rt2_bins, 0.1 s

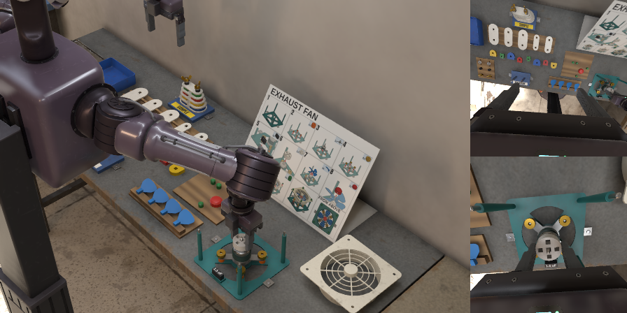R 338 -330 88, 0 0 -100, -8 -100 0, 46. L 511 114 467, 0 0 -100, 0 -100 0, 110. Base. Camera -576 -1173 1452, 55 52 -65, 68 -73 -1

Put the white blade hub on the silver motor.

0 128 128 126 128 128 128 177 128 128 128 128 128 128 0 128 128 128
